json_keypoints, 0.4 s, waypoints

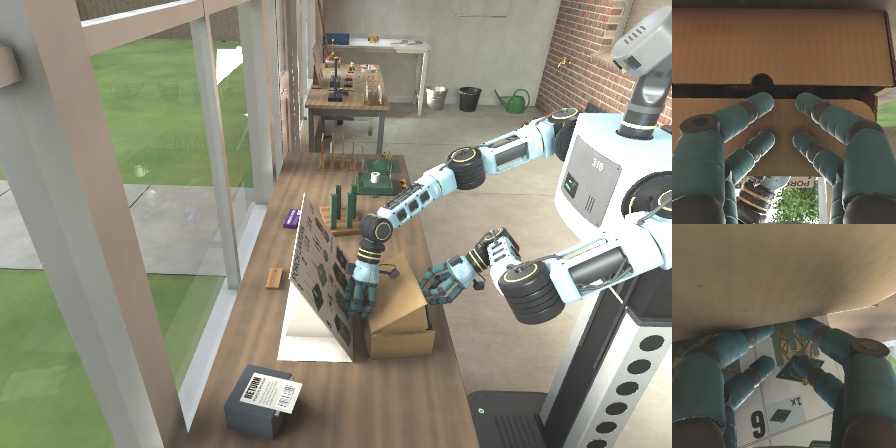R 615 32 89, 19 41 -89, -23 90 36, 16, tips 18 -16 131, 19 16 131, -19 16 131, -19 -16 131. L 425 -7 122, 76 10 -65, -14 99 0, 16, tips 19 16 131, 19 -16 131, -19 -16 131, -19 16 131. Base. Camera 657 891 864, 2 -86 -51, -100 -3 2
{"right": {"points": [591.9, -16.8, 196.0, 619.0, 15.6, 82.3, 610.7, 48.0, 95.2], "thumb": [18.0, -15.7, 130.6], "index": [18.6, 16.3, 130.9], "middle": [-18.6, 15.6, 130.9], "ring": [-18.6, -16.1, 130.9]}, "left": {"points": [334.1, -19.6, 199.8, 422.5, 10.5, 122.3, 427.4, -25.3, 122.4], "thumb": [18.5, 16.4, 131.3], "index": [18.6, -15.9, 131.2], "middle": [-18.6, -16.0, 131.5], "ring": [-18.6, 15.8, 131.0]}, "base": [0.0, 0.0, 0.000]}

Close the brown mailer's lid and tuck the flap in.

{"right": {"points": [590.8, -16.9, 195.2, 617.6, 15.4, 81.4, 609.5, 48.0, 94.4], "thumb": [19.1, -16.7, 131.1], "index": [18.6, 15.4, 130.6], "middle": [-18.6, 15.9, 131.0], "ring": [-18.6, -15.9, 131.0]}, "left": {"points": [337.9, -18.1, 196.0, 426.2, 12.1, 118.5, 431.1, -23.5, 118.6], "thumb": [18.5, 15.8, 131.6], "index": [18.6, -15.6, 131.2], "middle": [-18.6, -18.4, 131.8], "ring": [-18.6, 16.6, 130.9]}, "base": [0.1, -0.1, 0.000]}
